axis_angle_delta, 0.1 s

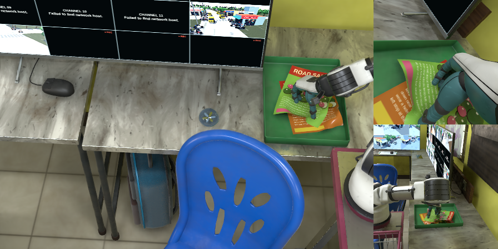R 429 -479 20, -2 3 -100, 59 -81 -4, 66, tips 17 -9 124, 21 70 125, 4 74 125, -9 33 67. Camera 727 697 1490, 4 -59 -81, -100 -6 0

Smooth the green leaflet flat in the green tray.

position: -0.1 0.0 -0.2; gripper: 7.6; thumb: 0.0 -0.7 -0.2; index: 0.0 0.6 0.1; middle: 0.0 0.3 0.1
